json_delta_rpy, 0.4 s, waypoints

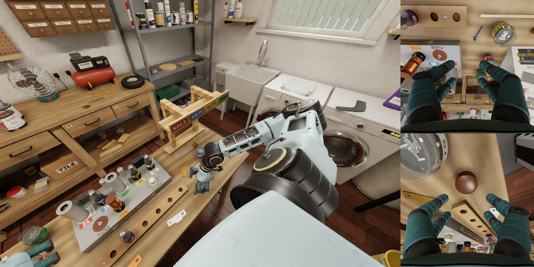R 318 -256 65, 16 28 -95, -87 50 -1, 65, tips 18 -41 131, 19 41 131, -19 41 131, -19 -40 131. L 422 230 185, 34 0 -94, 0 100 -1, 42, tips 18 29 131, 19 -29 131, -19 -28 131, -19 29 131. Base. Camera 108 -59 680, 49 -52 -70, -73 -69 0

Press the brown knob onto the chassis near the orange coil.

{"right": {"position": {"x": 0.3, "y": -0.3, "z": -0.2}, "thumb": {"thumb_x": 0.1, "thumb_y": -0.4, "thumb_z": -0.4}, "index": {"index_x": 0.0, "index_y": 0.6, "index_z": -0.1}, "middle": {"middle_x": 0.0, "middle_y": 0.5, "middle_z": 0.0}, "ring": {"ring_x": 0.0, "ring_y": -0.7, "ring_z": -0.1}}, "left": {"position": {"x": 0.1, "y": 5.1, "z": -0.4}, "rotation": {"roll": 0.3, "pitch": 0.4, "yaw": 0.3}, "thumb": {"thumb_x": 0.5, "thumb_y": -0.6, "thumb_z": -0.3}, "index": {"index_x": 0.0, "index_y": 0.1, "index_z": 0.1}, "middle": {"middle_x": 0.0, "middle_y": -0.4, "middle_z": 0.1}, "ring": {"ring_x": 0.0, "ring_y": 0.2, "ring_z": 0.0}}}
